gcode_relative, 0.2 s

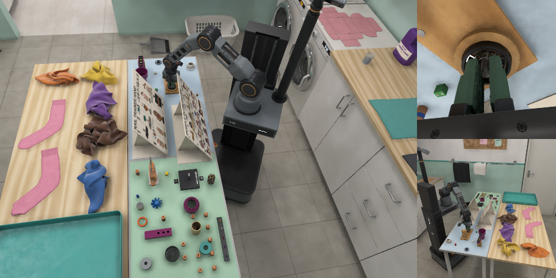R -43 -496 49, 0 -1 -100, 6 100 -1, 11. Base. Camera 1156 16 1347, -55 -11 -83, -29 95 7

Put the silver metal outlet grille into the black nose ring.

G91 G1 X0.0 Y0.0 Z-4.2 A0.0 B0.0 C0.0 S6.6
